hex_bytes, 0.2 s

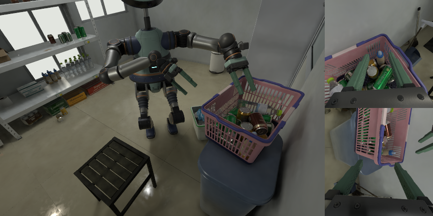R 98 414 645, 70 62 -37, 44 -77 -46, 80. L 314 365 527, 24 65 -72, -95 0 -31, 48. Camera 1297, -6 63 77, 100 9 0

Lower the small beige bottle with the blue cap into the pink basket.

done
